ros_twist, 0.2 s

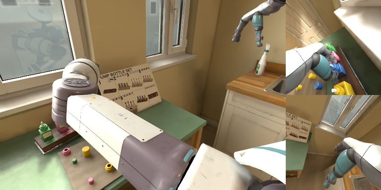R 706 -281 1320, 0 0 -100, 100 0 0, 119, tips 21 -14 152, 30 130 154, 6 130 155. L 851 593 974, -3 3 -100, 59 -81 -5, 28, tips 21 -31 154, 34 -80 155, 9 -79 155. Base. Camera 36 400 1455, 86 -21 -46, -24 -97 -2

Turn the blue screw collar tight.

right_twist: {linear: {x: 0.000, y: 0.000, z: 0.000}, angular: {x: 0.00, y: 0.00, z: 0.00}}
right_gripper: {position: 0.119}
right_thumb: {thumb_x: 0.000, thumb_y: 0.000, thumb_z: 0.000}
right_index: {index_x: 0.000, index_y: 0.000, index_z: 0.000}
right_middle: {middle_x: 0.000, middle_y: 0.000, middle_z: 0.000}
left_twist: {linear: {x: 0.000, y: 0.000, z: -0.003}, angular: {x: 0.00, y: 0.00, z: -0.48}}
left_gripper: {position: 0.010}
left_thumb: {thumb_x: 0.009, thumb_y: -0.085, thumb_z: -0.026}
left_index: {index_x: -0.010, index_y: 0.039, index_z: -0.012}
left_middle: {middle_x: -0.005, middle_y: 0.038, middle_z: -0.015}
cmd_vel: {linear: {x: 0.000, y: 0.000}, angular: {z: 0.00}}
